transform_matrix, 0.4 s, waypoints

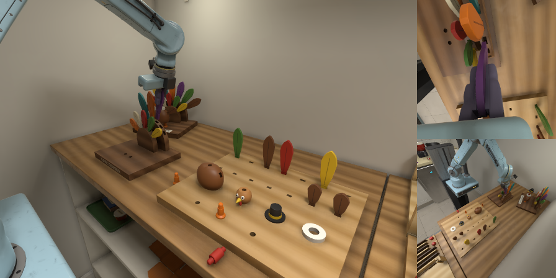R 592 214 203, 1 34 -94, 100 -3 0, 6. Base. Camera 144 -400 363, 69 62 -38, 66 -75 -1
matrix: 0.027 1.000 0.010 0.592 0.940 -0.028 0.340 0.214 0.340 0.001 -0.940 0.203; gripper: 0.006
base: 0.000 0.000 0.000

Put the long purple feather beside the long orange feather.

matrix: 0.025 1.000 0.011 0.592 0.940 -0.027 0.340 0.215 0.340 0.002 -0.940 0.199; gripper: 0.000
